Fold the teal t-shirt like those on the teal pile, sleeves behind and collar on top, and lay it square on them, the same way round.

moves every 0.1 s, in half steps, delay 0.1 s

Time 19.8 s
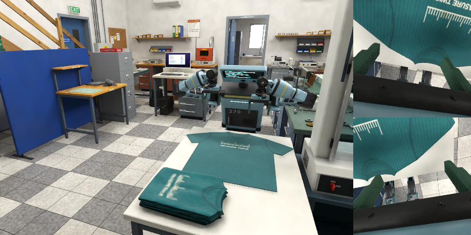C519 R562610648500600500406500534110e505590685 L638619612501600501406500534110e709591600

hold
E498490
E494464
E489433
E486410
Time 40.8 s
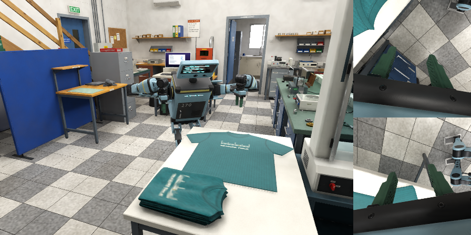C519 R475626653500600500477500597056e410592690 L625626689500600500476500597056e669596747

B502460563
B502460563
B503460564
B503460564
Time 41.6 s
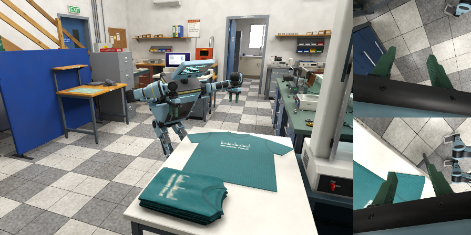C519 R495626629500600500442500582056e421592639 L620626719500600500442500581056e639596789

B502462560
B502463558
B502465556
B502466554
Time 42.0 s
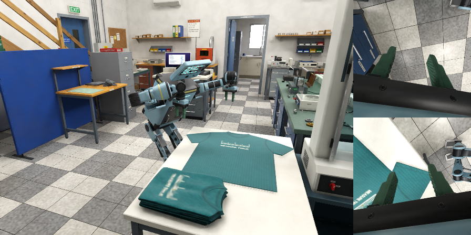C519 R507626621500600500428500570056e433592617 L614626731500600500428500569056e620596804

B502467552
B501469549
B501471546
B501472544
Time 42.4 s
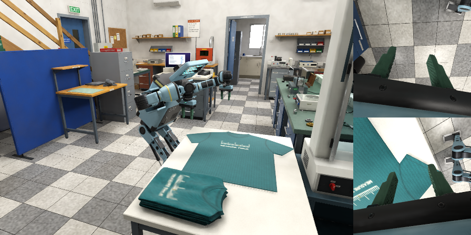C519 R519626615500600500418500558056e446592600 L607626741500600500418500557056e602596814

B501474541
B501476538
B501478535
B500480532
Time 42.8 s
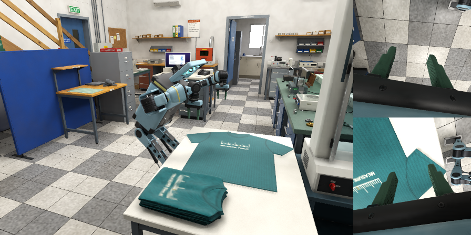C519 R529626612500600500412500547056e458592588 L601626748500600500412500547056e586596820

B500482528
B500484524
B500487520
B500490517
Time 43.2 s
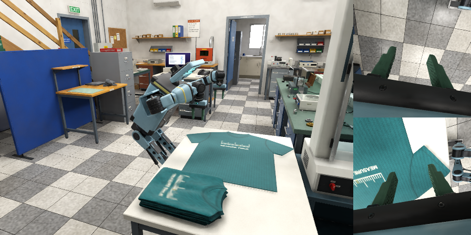C519 R536626611500600500408500539056e468592580 L595626753500600500408500539056e575596823

B501492513
B500494509
B500497505
B500498502
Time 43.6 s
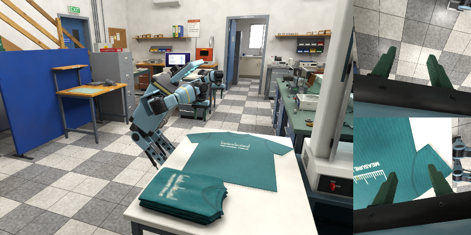C519 R539626611500600500406500535056e472592577 L593626755500600500406500535056e570596824

B500497500
B501495500
B501491500
B502487500
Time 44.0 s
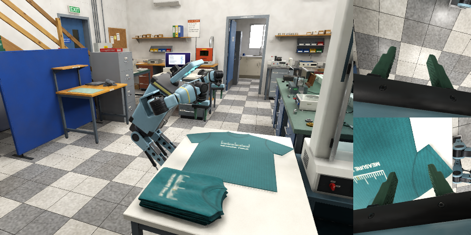C519 R539626610500600500406500535056e472592576 L593626754500600500406500535056e569596823

B502484500
B502481500
B503478499
B503476499
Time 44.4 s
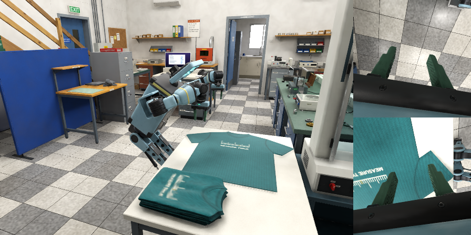C519 R538626603500600500406500535056e471592570 L591626747500600500406500535056e567596816

B503473500
B504471500
B504468500
B504466500
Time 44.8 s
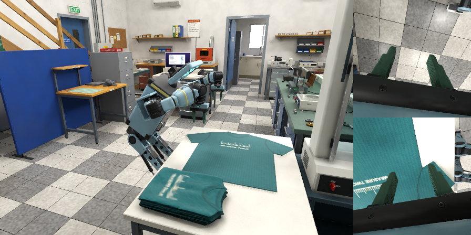C519 R535626592500600500406500535056e468592558 L588626736500600500406500535056e565596805

B504465500
B505464499
B505463499
B505462500
